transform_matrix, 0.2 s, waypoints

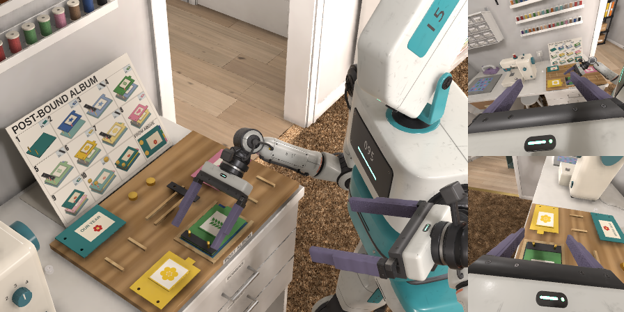R 479 -170 78, 62 53 -57, 65 -76 0, 112. L 296 230 481, 66 -66 -37, -72 -69 -6, 128. Base. Camera 609 899 1279, -15 -73 -66, -98 21 -1
right matrix: 0.438 0.648 0.623 0.479 0.370 -0.762 0.532 -0.170 0.820 -0.003 -0.573 0.078; gripper: 0.112
left matrix: 0.215 -0.722 0.658 0.296 -0.303 -0.690 -0.658 0.230 0.928 -0.058 -0.368 0.481; gripper: 0.128
base: 0.000 0.000 0.000

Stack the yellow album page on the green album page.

right matrix: 0.439 0.649 0.622 0.508 0.370 -0.761 0.533 -0.140 0.819 -0.003 -0.574 0.087
left matrix: 0.216 -0.722 0.657 0.296 -0.303 -0.689 -0.658 0.230 0.928 -0.057 -0.368 0.481
